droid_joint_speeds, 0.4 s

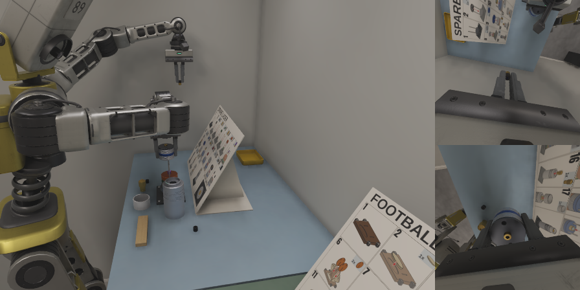R joints 86 -4 -91 76 -94 88 2, 416 101 981, 0 0 -100, 98 -22 0, 58. L joints 126 26 -122 50 -56 101 -91, 549 262 1233, 0 0 -100, -94 33 0, 10. Torso joints 469. Base. Camera 87 -863 1397, 47 81 -35, 87 -50 1

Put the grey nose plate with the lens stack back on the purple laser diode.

[0.23, 0.41, 0.21, 0.54, 0.22, 0.24, 0.28, 0.57, 0.00, 0.00, 0.00, 0.00, 0.00, 0.00, 0.00, 1.00, 0.000, 0.000, 0.000, 0.000]
